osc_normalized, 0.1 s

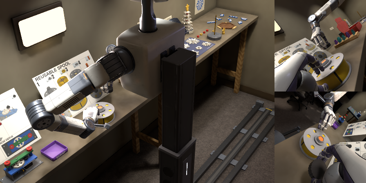R 459 -126 104, 0 0 -100, -25 97 0, 45, tips 15 17 124, 24 77 125, 6 77 125, -10 42 56, -22 41 51. L 353 85 61, 36 -51 -78, -48 62 -62, 31, tips 15 -24 124, 24 -70 125, 6 -70 125, -10 -40 66, -22 -39 60. Base. Camera -823 1100 1199, 55 -64 -54, -77 -63 -4

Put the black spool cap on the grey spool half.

[-0.038, 0.135, 0.000, -0.006, 0.004, 0.321, 0.38, 0.000, 0.000, 0.000, 0.000, 0.000, 0.000, 0.000, 0.000, 0.000, 0.000, 0.000, 0.000, 0.000, 0.000, 0.000, 0.000, 0.005, -0.004, 0.000, 0.000, 0.000, 0.36, 0.000, 0.000, 0.000, 0.000, 0.000, 0.000, 0.000, 0.000, 0.000, 0.000, 0.000, 0.000, 0.000, 0.000, 0.000, 0.000, 0.000, 0.000]
